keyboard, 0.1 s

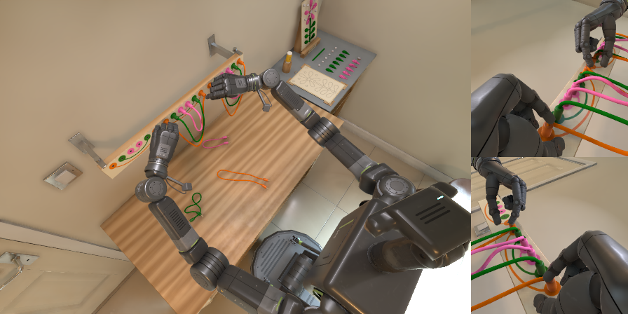R -105 640 599, -88 47 4, -41 -74 -53, 8, tips 15 30 124, 15 63 126, 7 44 74, -10 40 66, -22 39 59. L -233 639 450, -19 47 86, -45 74 -50, 9, tips 15 -30 124, 15 -64 125, 7 -44 74, -10 -40 66, -21 -40 59. Base. Camera 1100, -2 88 48, 100 2 0

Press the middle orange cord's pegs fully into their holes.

R> z8 L> z3
